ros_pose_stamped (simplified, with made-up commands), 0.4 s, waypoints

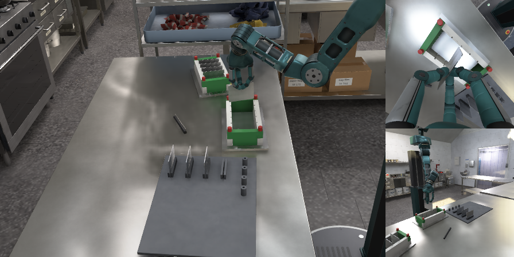R 461 -238 184, -3 -5 -100, -20 98 -5, 0, tips 0 -10 152, 6 3 151, -6 3 152. Base. Camera 490 1200 953, 9 -83 -55, -100 -7 -6
pose: {position: {x: 0.4608, y: -0.2382, z: 0.1843}, orientation: {x: 0.102, y: -0.994, z: 0.025, w: 0.017}}
gripper: {position: 0.0000}
thumb: {thumb_x: 0.0000, thumb_y: -0.0102, thumb_z: 0.1519}
index: {index_x: 0.0060, index_y: 0.0034, index_z: 0.1513}
middle: {middle_x: -0.0059, middle_y: 0.0034, middle_z: 0.1516}
base: {forward: 0.0000, left: 0.0000, turn_left: 0.000}

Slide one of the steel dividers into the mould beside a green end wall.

pose: {position: {x: 0.4526, y: -0.2754, z: 0.1538}, orientation: {x: 0.019, y: -0.999, z: 0.024, w: 0.022}}
thumb: {thumb_x: 0.0000, thumb_y: 0.0023, thumb_z: 0.1449}
index: {index_x: -0.0088, index_y: -0.0054, index_z: 0.1416}
middle: {middle_x: 0.0089, middle_y: -0.0049, middle_z: 0.1415}
